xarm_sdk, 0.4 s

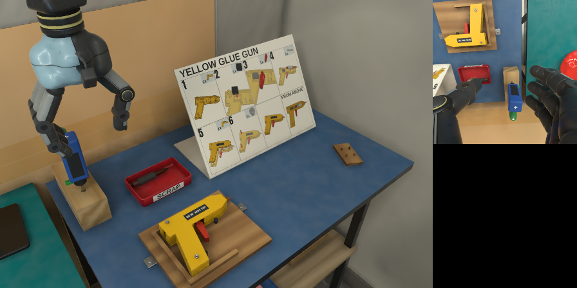R 767 49 1052, 1 0 -100, 21 98 0, 80, tips 0 -52 176, 30 50 178, 0 50 178, -30 50 178. Camera 233 230 1407, 59 -53 -60, -67 -74 -1
arm.set_servo_cartesian([766.7, 49.5, 1051.7, 179.9, 0.6, 168.0])
arm.set_gripper_position(444)
arm.move_thumb(0.0, -52.5, 176.0)
arm.move_index(30.3, 49.9, 178.1)
arm.move_middle(0.0, 50.3, 177.8)
arm.move_ring(-30.3, 49.9, 177.9)

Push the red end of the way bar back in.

finish()
